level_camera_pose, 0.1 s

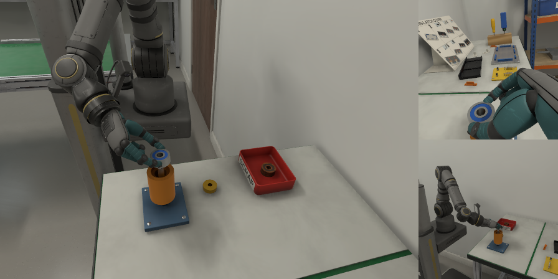R -80 317 358, 80 59 3, 3 0 -100, 19, tips 13 16 104, 12 59 105, 5 38 53. Camera 467, 3 61 79, 100 -4 0
R480579340580559503503500400019t500500500i500500500m500500500

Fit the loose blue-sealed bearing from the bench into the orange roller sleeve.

R480583339580559503503500400004t501513497i502487497
